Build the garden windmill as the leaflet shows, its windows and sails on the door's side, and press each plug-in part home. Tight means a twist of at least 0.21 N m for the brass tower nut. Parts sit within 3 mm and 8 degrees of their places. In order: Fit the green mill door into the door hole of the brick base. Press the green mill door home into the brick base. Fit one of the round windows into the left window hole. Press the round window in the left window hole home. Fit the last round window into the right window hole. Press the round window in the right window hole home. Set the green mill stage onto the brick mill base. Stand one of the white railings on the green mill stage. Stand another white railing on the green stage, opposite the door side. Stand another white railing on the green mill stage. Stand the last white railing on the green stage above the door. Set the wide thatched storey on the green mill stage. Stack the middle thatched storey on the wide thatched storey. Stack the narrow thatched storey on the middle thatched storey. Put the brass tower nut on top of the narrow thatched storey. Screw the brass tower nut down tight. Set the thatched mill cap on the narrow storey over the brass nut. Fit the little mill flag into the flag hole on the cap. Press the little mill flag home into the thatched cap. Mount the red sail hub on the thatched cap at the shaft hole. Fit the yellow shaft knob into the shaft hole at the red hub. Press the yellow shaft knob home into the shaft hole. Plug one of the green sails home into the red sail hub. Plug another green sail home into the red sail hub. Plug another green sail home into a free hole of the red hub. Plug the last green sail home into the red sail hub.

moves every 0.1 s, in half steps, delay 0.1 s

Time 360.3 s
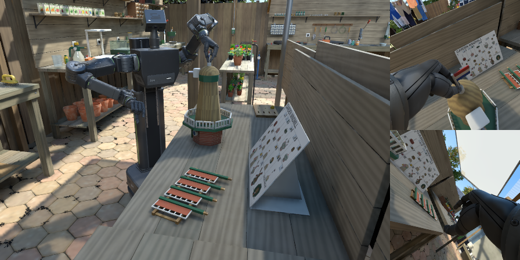C522 R435600538521566428557432454028t512511604i513568605m505536562r492534555l482533550e344556592 L516538572487592463405498530000t512467604i514455605m506462553r492466548l482466543e518498669

hold
hold
L502512501
L502506501
L502500501
L501494503t501490497i501509497r500499500l500499500
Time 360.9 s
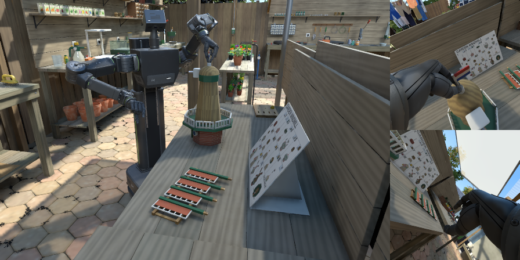C522 R435600538521566428557432454028t512511604i513568605m505536562r492534555l482533550e344556592 L516538572487592463405498530000t512468604i514456605m506462553r492466548l482466543e519498669

L501494503t500496499i500503499
Lt500501500i500499500r500501500l500501500
Li500499500r500501500l500501500
Lt501501500i500498500
Lt501502500i500498500
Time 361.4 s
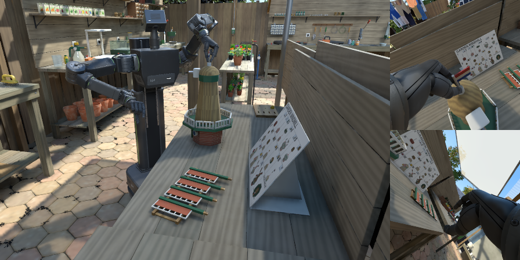C522 R435600538521566428557432454028t512511604i513568605m505536562r492534555l482533550e344556592 L516537572486592464405498530000t512470604i514454605m506462553r492466548l482467543e518498669

Lt500505500i499493500m500500501r500500501l500500501
Lt500511500i499488500m500499503l500500503
Li499488500m500500504r500499504
Lm500501507r500500504l501500504
hold
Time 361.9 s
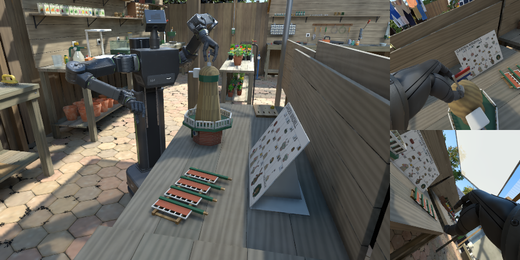C522 R435600538521566428557432454028t512511604i513568605m505536562r492534555l482533550e344556592 L516537572486592464405498530016t512480605i513442605m506462556r492466550l482467546e518498669

Lm500500502l501500503
Lm500500502r500500502
hold
Ll500500501
Lr500500502
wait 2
Rt500499500i500501500m500500501
Rt500495501i501506501m499501510
Rt500487501i504514501m498511529
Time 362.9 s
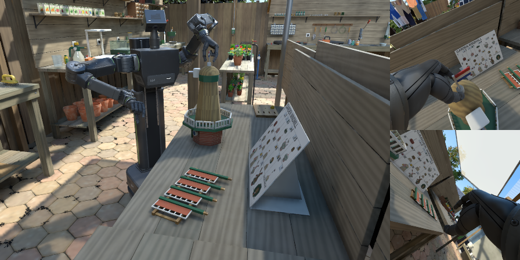C522 R435600538521566428557432454028t512511604i513568605m505536562r492534555l482533550e344556592 L516537572486592464405498530018t512482605i513440605m506463562r492466556l482467550e518498669

Rt500482499i505517499m499537539
Rt500484498i506514498m500549531
Rm502541514
Rm502522502
hold
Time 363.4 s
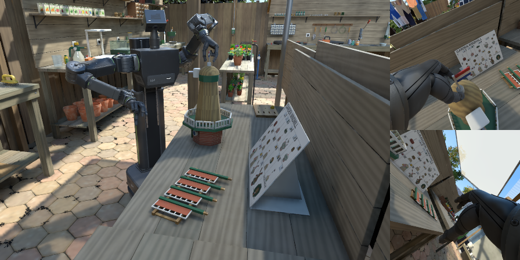C522 R435600538521566428557432454080t512491604i519588605m505581606r492534555l482533550e344556592 L516537572486592464405498530018t512482605i513440605m506463562r492466556l482467550e518498669

hold
R512502529495488504500t500504501i500495501m500496500 L504472512
R525508557491474506500 L508448524
R540516589486460510500t500507501i500494501m500496500 L512436532498502499500e499482528
R548520608482450512500t500506501i500495500m500496500 L515444536499502497500
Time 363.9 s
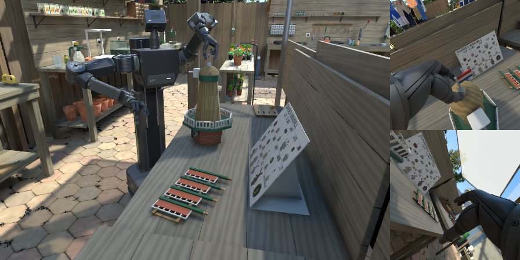C522 R436601541524565428560432459080t512493604i520585605m506586606r492534555l482533550e343556593 L517534573486592464405498530018t512482605i513440605m506463562r492466556l482467550e518497671

R555522620481446514500t500505500m500496500 L517466533500504493500
R556524623480442513500t501500500i500501500m499500500 L522488531500506488500
R557522624480442513500t500505500i500499500m500498500l501500499 L531518537501510484500
R557522624481442514500t500501500i500499500l501500500 L542544545501512477500
R557522624480442516500t500504500 L554570557502516468500
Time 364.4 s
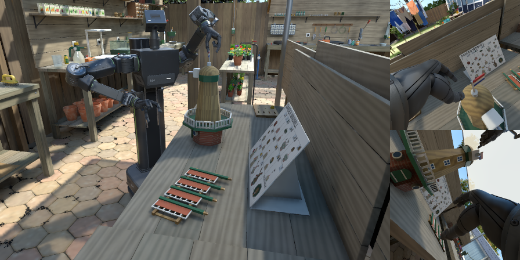C522 R448605564545558432576435494070t513499605i520581606m505582606r492534555l482533550e344559593 L521528579491593464406503533018t512482605i513440605m506463562r492466556l482467550e520494678

R557524624480440516500t500509501i500496501m500495500r500500498l500500499e529522481 L561590564501520462500
R557524624478440515500t500498500i500501500m500499500r500499500l500500501e538522475 L565600569501522458500e567530558
R559522625481440514500i500501500l500500501 L565604572501524458500e581552556
R558522622481442514500t500494499i500502499r500500501l500500501 L565606572504524457500e585564553
R561522622480442516500 L566604570501524458500e585578553
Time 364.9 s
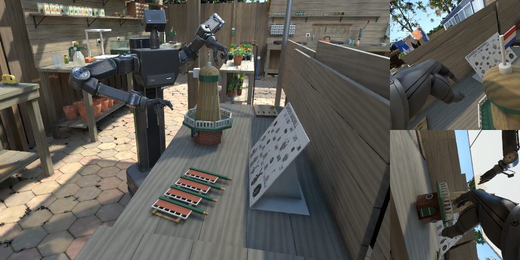C522 R460610590564555447576445535065t513502605i520579606m505579606r492533555l482533550e350563588 L534545592511593465415527546018t512482605i513440605m506463562r492466556l482467550e533498690

R558522622478440515500 L566604570501524458500e578584556
R558522622478440515500 L565604572501524458500e579602562
R558520622481440514500 L564606571503524456500e578624568
R558520622480442516500 L564606571503522456500e573642579
R560520621480442516500 L566606570500522457500e556652590
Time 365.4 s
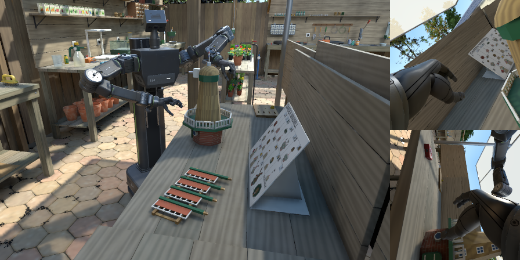C522 R473615616576556468559461571068t513499604i520580605m505579605r492534555l482533550e369564579 L549567606533587463437549560018t512482605i513440605m506463562r492466556l482467550e550517703

R560522621480442516500 L568604571500522457500e537648601
R558520622480442516500 L567604573500524457500e515640608
R558520622481442514500 L565602572501522455500e500620605
R557520621481442514500 L558592565500520460500
R558520619481442514500 L549574554500516467500
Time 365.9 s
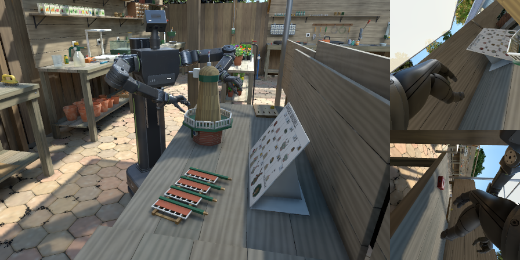C522 R486619641578562492527478594068t513499604i520580605m505579605r492534555l482533550e405557575 L564589620551574456465564568018t512482605i513440605m506463562r492466556l482467550e557547723

R558520619478442515500 L528546533502512479500
R558518619478442515500
R558518622481442514500 L501506506
R558518619481444514500
R551516605485452512500
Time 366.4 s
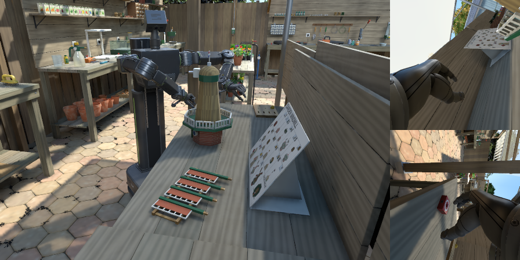C522 R499624667569571514487493599068t513499604i520580605m505579605r492534555l482533550e439551588 L571599627558566452480568571018t512482605i513440605m506463562r492466556l482467550e555554732

R539512586486460510500
R524506554491476506500
Re524504525 Le499510502
hold
Re489532488 Le497508501
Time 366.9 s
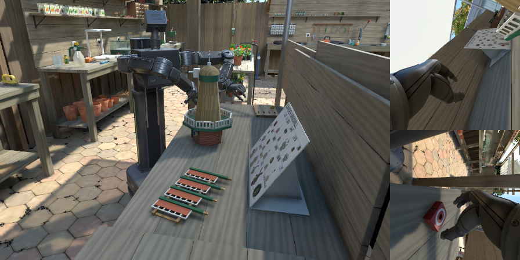C522 R507627684559577524462500593068t513499604i520580605m505579605r492534555l482533550e454552603 L571599627558566452480568571018t512482605i513440605m506463562r492466556l482467550e555554732

hold
hold
hold
hold
hold
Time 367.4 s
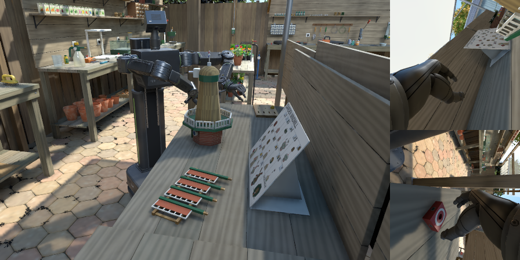C522 R507627684559577524462500593068t513499604i520580605m505579605r492534555l482533550e453556601 L570600627558566452480568571018t512482605i513440605m506463562r492466556l482467550e555555732

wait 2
R496500499 L494496498
hold
R496500499
L497498498
hold
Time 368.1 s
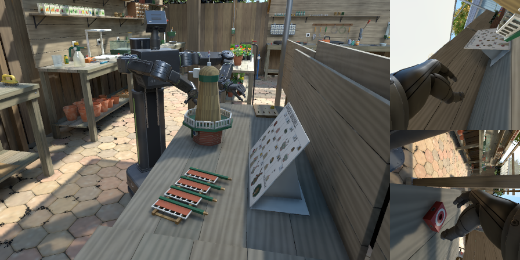C522 R507627684559577524462500593068t513499604i520580605m505579605r492534555l482533550e453556601 L570599627558566452480568571018t512482605i513440605m506463562r492466556l482467550e555555732

hold
hold
R502516501500498500500
R507534504e498550503
R510546507e499566509
R512548508e496570509 Le497502501
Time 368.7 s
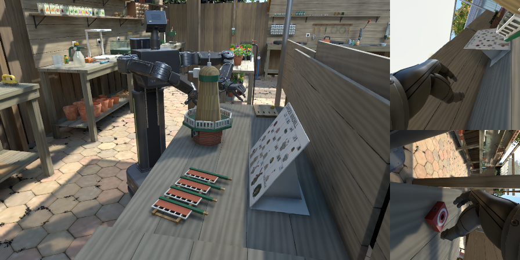C522 R507630684559577525462500592068t513499604i520580605m505579605r492534555l482533550e453559601 L570599626558566452480568571018t512482605i513440605m506463562r492466556l482467550e555555731

R510546507e493568510
R508540505e492562509
R505526503e493544507
R502512501
hold
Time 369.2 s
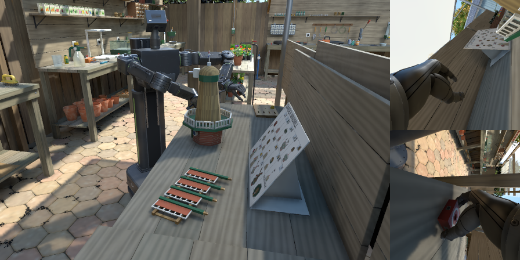C522 R510639685559577525461500592068t513499604i520580605m505579605r492534555l482533550e451572603 L570599626558566452480568571018t512482605i513440605m506463562r492466556l482467550e555555732

hold
R499500502498500499500
hold
Ri501499501
Ri502498501
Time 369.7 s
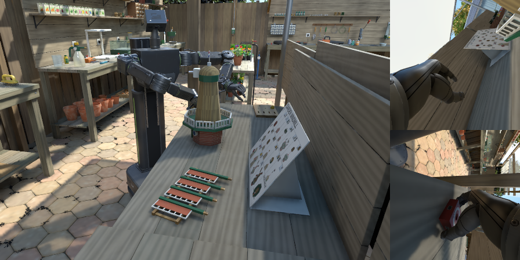C522 R510639685559577525462500592068t513499604i519580605m505579605r492534555l482533550e451573603 L570599626558566452480568571018t512482605i513440605m506463562r492466556l482467550e555555732

hold
R499502502e499508502
Re499508502
R499502502t500506500i501496500m500495500
Rt500512500i501490500m500489500
Ri501489500m500489500
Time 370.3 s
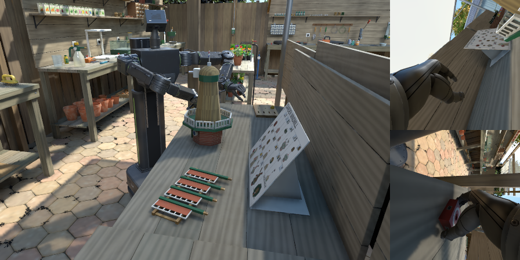C522 R510639685559577525461500592066t513500604i519580606m505579606r492534555l482533550e451574603 L570599626558566452480568571018t512482605i513440605m506463562r492466556l482467550e555555732

Rt500504500i501489500m500495500
Rt500503500i501499500m500498499
Rt500513499i501497500m500494498r500500498l500500498 L497498501
Rt501522498i500493501m500489498
Rt501522497i500491501m500488498r500500497l501500498
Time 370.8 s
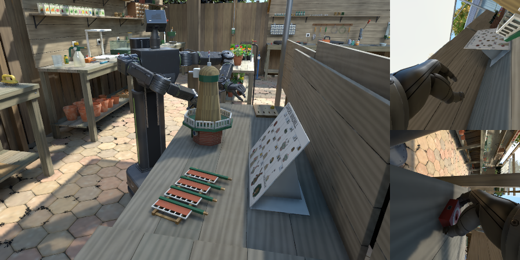C522 R510639685559577525462500592052t513509604i519575605m505572605r492534554l482533549e451574603 L570599626558566452480568571018t512482605i513440605m506463562r492466556l482467550e555555732

Rt501522496i500488500m499484497l501501498
Rt501520496m499482496r500500498
Rr500500498l500500498
Rr500500498l500500498
hold
Rt500521496i501490500m500484497r500500498l500500498
hold
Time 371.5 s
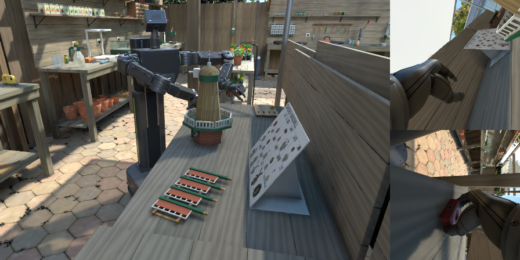C522 R510639685559577525462500592049t513511604i518573605m505572605r492534550l482534545e451574603 L570599627558566452480568571018t512482605i513440605m506463562r492466556l482467550e555555732

hold
R498476499r500501498l500501498e497492493
R498450499499500497500e493486486
R496428492499502494500e483484475
R492424483499502490500e472492467
R487426465501504484500t500522496i500492499r499501500l500501500e453504455
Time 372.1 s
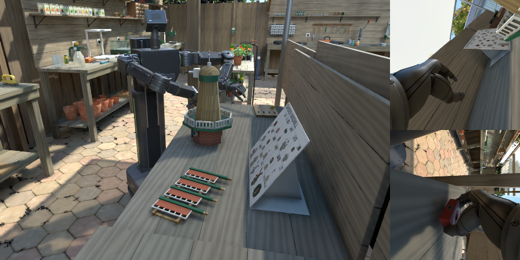C522 R510633685560576524462500592049t513510604i519572606m505572605r492535547l482535543e450572601 L570599626558566452480568571018t512482605i513440605m506463562r492466556l482467550e555555732

R482428447501506477500e439498443
R476424427504508469500
R473418413503510463500
R472412405503512459500
R470410404503512456500
